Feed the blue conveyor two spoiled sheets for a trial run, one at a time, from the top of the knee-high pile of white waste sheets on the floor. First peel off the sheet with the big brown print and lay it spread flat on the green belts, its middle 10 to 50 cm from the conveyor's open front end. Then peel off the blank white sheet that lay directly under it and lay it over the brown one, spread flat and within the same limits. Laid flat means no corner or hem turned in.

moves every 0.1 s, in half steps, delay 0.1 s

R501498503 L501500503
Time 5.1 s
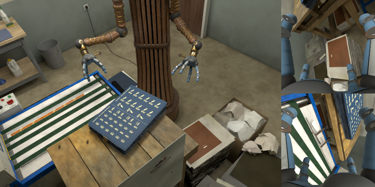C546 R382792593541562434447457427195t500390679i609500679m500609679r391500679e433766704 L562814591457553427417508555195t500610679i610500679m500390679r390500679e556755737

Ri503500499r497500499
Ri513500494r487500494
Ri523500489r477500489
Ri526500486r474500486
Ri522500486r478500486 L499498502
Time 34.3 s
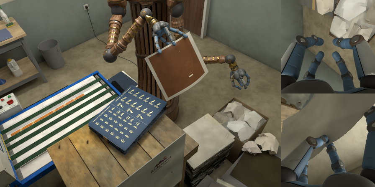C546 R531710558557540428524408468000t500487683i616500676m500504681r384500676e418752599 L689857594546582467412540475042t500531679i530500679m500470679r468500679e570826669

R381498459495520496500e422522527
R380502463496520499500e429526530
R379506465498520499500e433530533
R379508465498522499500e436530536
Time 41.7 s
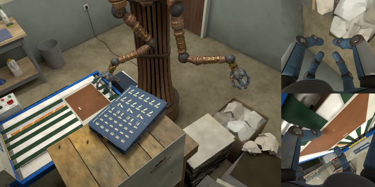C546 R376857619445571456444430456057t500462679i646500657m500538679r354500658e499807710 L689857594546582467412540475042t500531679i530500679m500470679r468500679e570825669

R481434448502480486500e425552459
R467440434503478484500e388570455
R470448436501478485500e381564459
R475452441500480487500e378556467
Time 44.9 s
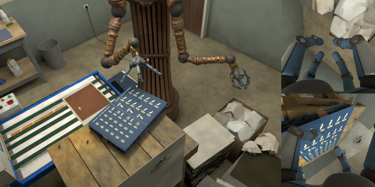C546 R479784557514571430500430429056t500462679i646500658m500538679r354500657e399802641 L689857594546582467412540475042t500531679i530500679m500470679r468500679e570825669

R611538540501492509500e562496472
R608546542501490509500e564498479
R605554538501490509500e562500482
R602562535504490508500e561502486
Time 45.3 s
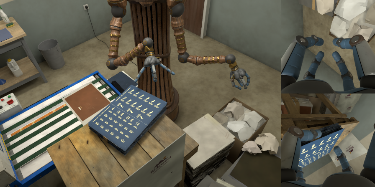C546 R504792565512572432510431429056t500462679i646500658m500538679r354500657e412801634 L689857594546582467412540475042t500531679i530500679m500470679r468500679e570825669

R597568532506490506500e559504492
R593576526506488506500e556504497
R591582517507488504500e554510507
R585588509510486503500e553512513
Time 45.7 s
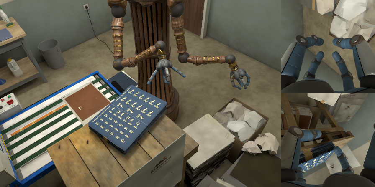C546 R527808571512576436519435427056t500462679i646500658m500538679r354500657e426801631 L689857594546582467412540475042t500531679i530500679m500470679r468500679e570825669

R582592501510484503500e546506507
R576594491510484501500e540498498
R575596484513484500500e540492494
R570598479513484500500e540488492
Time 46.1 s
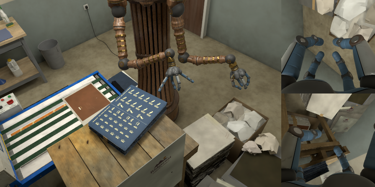C546 R546829571515581443529441425056t500462679i646500658m500538679r354500657e437802632 L689857594546582467412540475042t500531679i530500679m500470679r468500679e570825669

R567598476511484499500e544484489
R566598471511482499500e549480486
R565598469511482499500e556476484
R561594467511484499500e564472485
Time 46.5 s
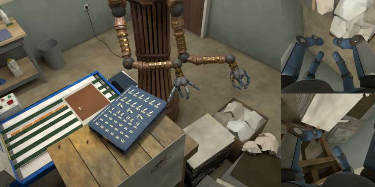C546 R562851565520586452539449424056t500462679i646500658m500538679r354500657e448798630 L689857594546582467412540475042t500531679i530500679m500470679r468500679e570825669

R555586472509486499500e566470490
R542564476507488498500
R526540483
R509516492501496496500
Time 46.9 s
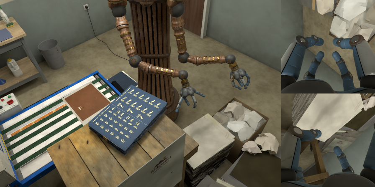C546 R575871559523589461548454425056t500462679i646500658m500538679r354500657e463792627 L689857594546582467412540475042t500531679i530500679m500470679r468500679e570825669

R499500497501498498500
hold
hold
R499500502
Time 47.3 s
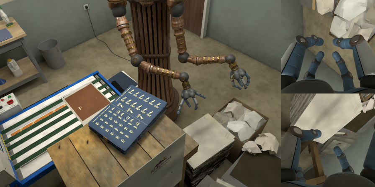C546 R576873558524589462548455425056t500462679i646500658m500538679r354500657e465791627 L689857594546582467412540475042t500531679i530500679m500470679r468500679e570825669

R499506502e504504499 L499504502e501506496
R497514501e503516499 L499516504e501518496
R497526501e503528499 L497526503e501530496
R497536501e504536499 L497534501e503538497
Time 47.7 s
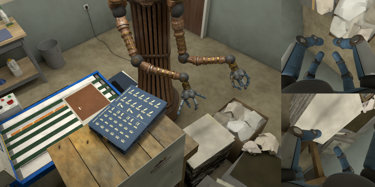C546 R576875558525589462548455425056t500462679i646500658m500538679r354500657e465793627 L689859594546582467412540475042t500531679i530500679m500470679r468500679e570827669

R497544501e506540500 L497544501e503542499
R499550502e508542502 L499552502e501542498
R499548504e508540502 L499548502e501542498
R497542503e504538499 L499540502e501540496
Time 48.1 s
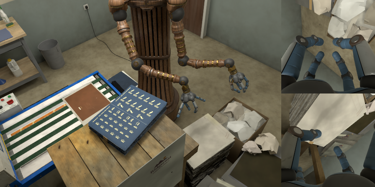C546 R576885558525589462548455425056t500462679i646500658m500538679r354500657e465802627 L689869594546583467412540475042t500531679i530500679m500470679r468500679e570836669

R497538501e504538499 L497538501e501540496
R499538502e506538500 L497538501e501540496
R499536504e504538499 L499536502e501540496
R499536502e504538499 L499536502e503540497
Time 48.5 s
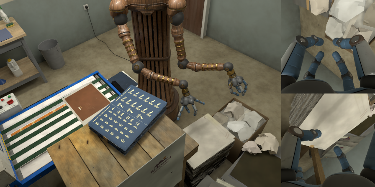C546 R576895558525589462548455425056t500462679i646500658m500538679r354500657e465812627 L689879594546582467412540475042t500531679i530500679m500470679r468500679e570845669

R497540501e504538499 L499538502e501540496
R497538501e504538499 L499536504e501540496
R497536501e504538499 L497534501e501540496
R499538502e504538499 L497538501e501540496
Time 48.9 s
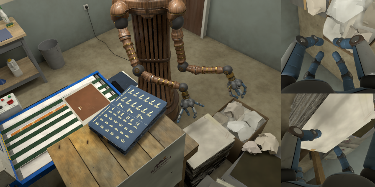C546 R576904558525589462548454425056t500462679i646500658m500538679r354500657e465821627 L689888594546582467412540475042t500531679i530500679m500470679r468500679e570855669

R499538502e504538499 L497540501e501540496
R499538502e504538499 L499538502e503540497
R497538501e504540499 L499538502e503540497
R497540501e504540499 L499538502e501540496
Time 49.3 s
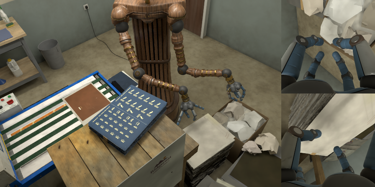C546 R576913558525589462548454425056t500462679i646500658m500538679r354500657e465830627 L689897594546582467412540475042t500531679i530500679m500470679r468500679e570864669

R499538504e504538499 L497538501e501540496
R499532502e503538499 L497530501e502540494
R497522501e501532496 L499520502e504536495
R497510501e501518496 L499510502e504520495
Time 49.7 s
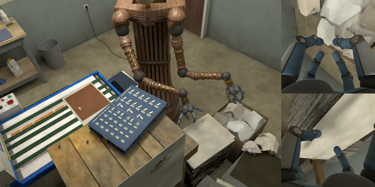C546 R576921558525589462548454425056t500462679i646500658m500538679r354500657e465839627 L689906594546582467412540475042t500531679i530500679m500470679r468500679e570873669

hold
hold
hold
hold
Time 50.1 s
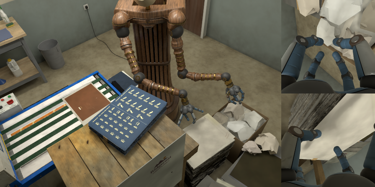C546 R576923558525589462548454425056t500462679i646500658m500538679r354500657e465841627 L689907594546582467412540475042t500531679i530500679m500470679r468500679e570876669

hold
R499520502
R499542502
R497560503
R497568503
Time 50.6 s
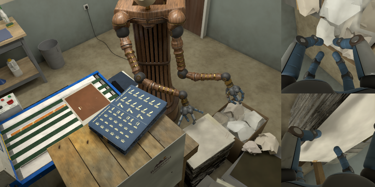C546 R576928558525589462548455425056t500462679i646500658m500538679r354500657e467842628 L689907594546582467412540475042t500531679i530500679m500470679r468500679e570875669

R499564504
R497552503
R497536503
R497522503
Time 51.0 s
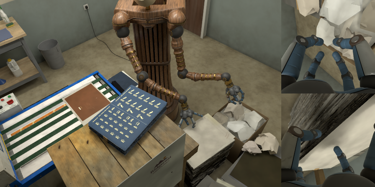C546 R576941558524589462548455425056t500462679i646500658m500538679r354500657e473843632 L689907594546582467412540475042t500531679i530500679m500470679r468500679e570875669

R493508508
R488506517
R484504524
R481502527m500495499e474512502
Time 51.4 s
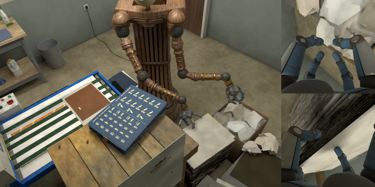C546 R575944559525589461548454425061t500462679i646500658m500542680r354500657e472844633 L689907594546582467412540475042t500531679i530500679m500470679r468500679e570875669

R481502527m500494498
R481502525m500493498
R483502526
R486502523m499493498
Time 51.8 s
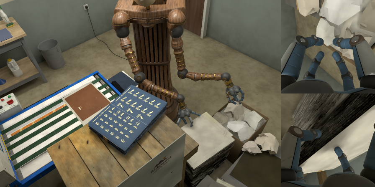C546 R572944564525589461548454426060t500462679i646500658m500541680r354500657e465848634 L689907594546583467412540475042t500531679i530500679m500470679r468500679e570875669

R491500514m499492498
R494498506
R496494505
R497490503
